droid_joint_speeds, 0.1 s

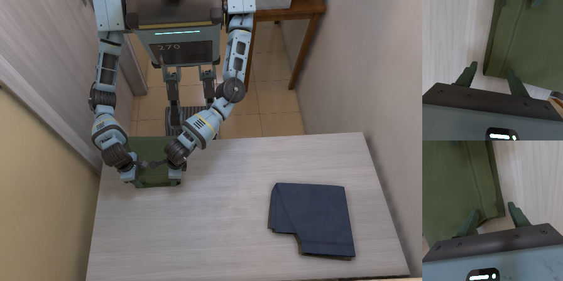R joints 68 19 -32 73 46 -97 -65, 597 -199 50, 7 21 -97, 100 0 7, 66. L joints 89 -6 -70 45 63 -77 -44, 601 -62 51, 8 -21 -98, -100 0 -8, 66. Torso joints 444. Base. Camera 1019 111 1153, -46 -1 -89, 5 100 -3

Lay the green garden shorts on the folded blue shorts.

[-0.09, 0.12, 0.09, 0.48, 0.01, -0.06, 0.14, 0.40, 0.20, 0.25, -0.36, 0.63, 0.12, 0.00, 0.49, 0.40, -0.002, 0.000, 0.000, 0.00]
